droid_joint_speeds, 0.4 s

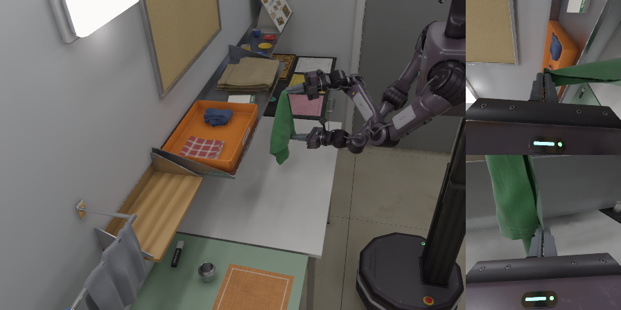R joints 24 -6 -67 55 67 -23 23, 615 4 241, 96 -21 -19, -20 -98 3, 2. L joints 34 -7 -56 87 80 -37 -107, 641 26 490, 95 29 -14, -14 -3 -99, 2. Torso joints 944. Base. Camera 362 1566 1324, 27 -76 -59, -96 -28 -8

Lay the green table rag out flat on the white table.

[0.05, 0.21, -0.09, 0.20, -0.04, -0.10, -0.24, 1.00, -0.13, 0.19, 0.14, 0.26, -0.36, -0.07, 0.08, 1.00, -0.002, 0.000, 0.000, 0.000]
